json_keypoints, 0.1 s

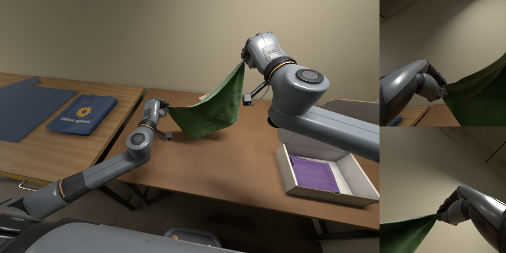R 600 -99 442, 85 8 -52, 46 37 80, 0, tips 16 41 124, 24 53 126, 6 49 126, -13 47 121. L 567 182 233, 81 -23 -53, -58 -32 -75, 0, tips 16 -37 124, 24 -52 125, 6 -50 126, -13 -48 121. Base. Head 9 49. Camera 127 12 624, 65 10 -75, 15 -99 0
{"right": {"points": [498.2, -108.1, 504.9, 595.3, -102.6, 433.9, 604.6, -95.2, 450.0], "thumb": [15.7, 41.3, 124.1], "index": [23.9, 52.6, 125.6], "middle": [5.6, 49.3, 125.9], "ring": [-12.6, 47.4, 120.7]}, "left": {"points": [469.8, 209.4, 297.0, 561.7, 178.4, 225.5, 573.3, 184.8, 240.5], "thumb": [16.2, -37.4, 124.1], "index": [23.9, -52.1, 125.4], "middle": [5.6, -49.9, 125.7], "ring": [-12.6, -47.7, 121.0]}, "base": [0.0, 0.0, 0.000], "head": [0.151, 0.852]}

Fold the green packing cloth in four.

{"right": {"points": [503.9, -115.6, 487.9, 597.5, -108.2, 412.5, 608.0, -102.7, 428.7], "thumb": [19.7, 62.9, 115.9], "index": [22.9, 39.4, 120.5], "middle": [5.6, 41.6, 121.2], "ring": [-12.4, 47.4, 120.7]}, "left": {"points": [482.9, 222.8, 314.1, 570.2, 195.8, 235.7, 582.8, 199.2, 251.2], "thumb": [19.0, -57.8, 116.4], "index": [22.9, -37.7, 119.3], "middle": [5.6, -42.7, 121.7], "ring": [-13.1, -48.4, 121.0]}}
